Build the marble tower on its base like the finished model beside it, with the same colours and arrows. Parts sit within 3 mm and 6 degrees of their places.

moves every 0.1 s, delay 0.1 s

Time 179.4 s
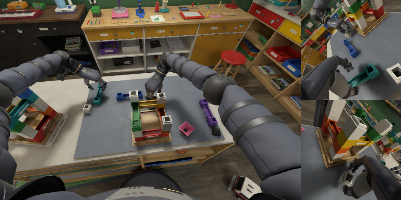C553 R506641360499600500431499428045t515517625i524577625m507576625r491541566l478539559e551573313 L422637372500600500400500495049t515485624i524422626m507421625r490460566l479461559e390567300 E504553

R500506500t500504500i500495500m500496500
Rt500504500i500495500m500496500
Rt500505500i500495500m500495500
R501500500t500500499i500495500
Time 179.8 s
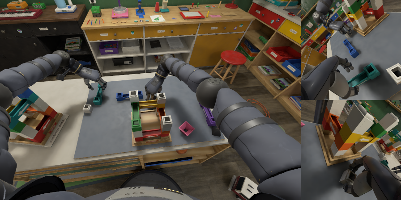C553 R506645360499600500431499428035t515521625i524571625m507571625r491541566l478539559e548575312 L422636372500600500400500495049t515485624i524422626m507421625r490460566l479461559e390567300 E504553

Rt500506499i499498500m499499500
Rt501516496i499495498m499496498r499500498l501500498
Rt502525493i498491497m499492496r499500497
Rt502525493i499489497m500490496l501500497
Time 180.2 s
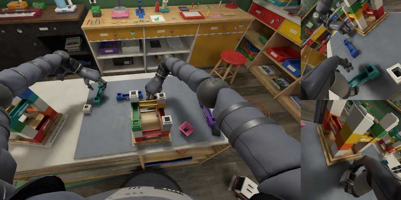C553 R506645360500600500431500428032t515522624i524569626m506569625r490541565l479539559e549575312 L422637372500600500400500495049t515485624i524422626m507421625r490460566l479461559e390567300 E504553

Ri499487497m500488496r500500497 L500500500
Rr500500497l501500498
R500497499l500500498
R500482500r500500497l500500498
